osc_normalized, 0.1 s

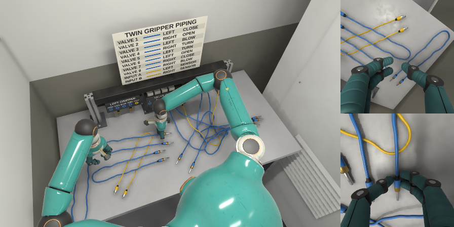R 488 -160 17, 0 0 -100, 81 -59 0, 12, tips 0 -16 146, 12 13 147, -12 14 147. L 502 175 201, 0 0 -100, -1 100 0, 15, tips 0 17 146, 12 -16 146, -12 -15 147. Base. Camera 18 294 1128, 39 -43 -82, -72 -69 2

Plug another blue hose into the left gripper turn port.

[0.000, 0.000, 0.000, 0.000, 0.000, 0.000, 0.96, 0.000, 0.006, 0.000, 0.000, -0.008, 0.000, 0.000, -0.007, 0.000, 0.000, 0.000, 0.000, 0.000, 0.000, 0.000, 0.76, 0.000, 0.000, 0.000, 0.000, 0.000, 0.000, 0.000, 0.000, 0.000, 0.000, 0.000, 0.000]
